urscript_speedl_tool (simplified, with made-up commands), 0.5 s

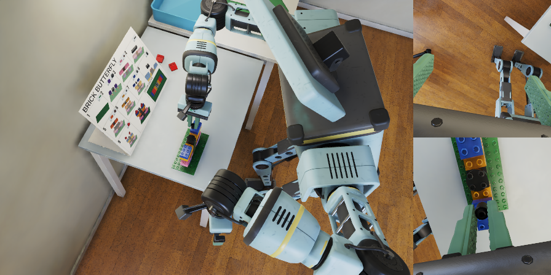R 6 1104 605, -4 99 -16, -95 1 31, 14. L 68 847 199, 0 100 0, -3 0 100, 110. Base. Camera 2023, 5 89 45, 100 -5 0

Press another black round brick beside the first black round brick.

right: speedl(in_tool([0.025, 0.006, 0.044, -0.02, 0.00, 0.02]), a=5)
right: rq_move(254)
left: speedl(in_tool([0.000, 0.000, 0.000, 0.00, 0.00, 0.00]), a=5)
left: rq_move(0)
set_base([0.000, 0.000, 0.000])
